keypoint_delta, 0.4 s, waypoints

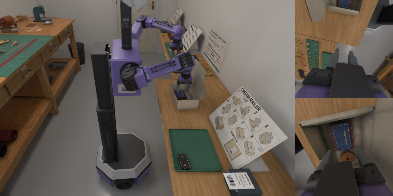R 311 763 1142, 1 100 0, 99 -1 14, 74. L 252 594 1370, 0 100 0, -99 0 -11, 31. Base. Camera 841, 3 60 80, 100 -5 0

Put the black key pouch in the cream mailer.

R516459391503500500494502498 L500500499501499500501499500 B500500500
